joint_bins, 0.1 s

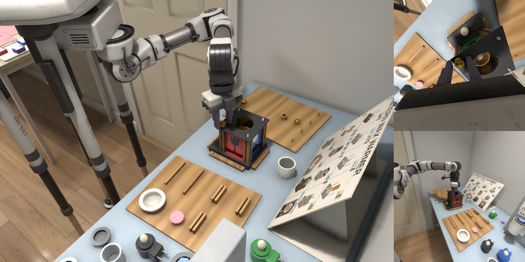R joints -41 95 76 126 77 98 145, 585 -146 146, 0 0 -100, 80 61 0, 33. Torso joints 591. Base. Camera 647 -860 754, -15 73 -66, 99 13 -8

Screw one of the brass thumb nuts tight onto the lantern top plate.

127 132 130 128 126 124 89 76 128 128 128 128
